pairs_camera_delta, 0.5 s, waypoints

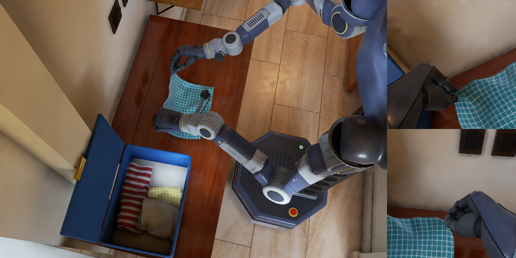R -69 -221 1296, -56 67 50, -82 -52 -22, 0, tips 17 49 124, 22 59 125, 4 50 127, -13 47 122, -28 49 109. L -112 -37 1223, -30 9 95, 93 27 27, 0, tips 13 -42 125, 21 -51 126, 4 -49 126, -12 -47 122, -28 -49 109. Base. Camera 1233, 2 -37 -93

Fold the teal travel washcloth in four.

R: position x=+27 y=+9 z=+7 rotation rx=+2.7 ry=+1.6 rz=-2.0 thumb thumb_x=+2 thumb_y=+27 thumb_z=-15 index index_x=-2 index_y=-16 index_z=-6 middle middle_x=+1 middle_y=-12 middle_z=-7 ring ring_x=+0 ring_y=+1 ring_z=+0 little little_x=+0 little_y=+1 little_z=+0 | L: position x=+27 y=+10 z=+6 rotation rx=+0.0 ry=-0.2 rz=+0.0 thumb thumb_x=+6 thumb_y=-33 thumb_z=-17 index index_x=-2 index_y=+18 index_z=-9 middle middle_x=+1 middle_y=+10 middle_z=-5 ring ring_x=+0 ring_y=-1 ring_z=+0 little little_x=+0 little_y=-1 little_z=+0 | base forward=+0 left=+0 turn_left=+0.0
